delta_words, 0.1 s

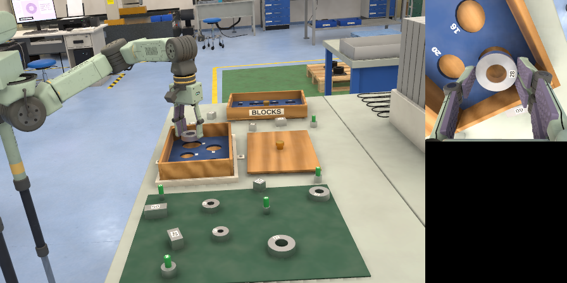R -103 443 1185, 0 100 0, -83 0 56, 57. Base. Camera 1357, -3 38 93, 100 8 0

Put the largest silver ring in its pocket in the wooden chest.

R down 14 near 1 tipaway 0 close 10
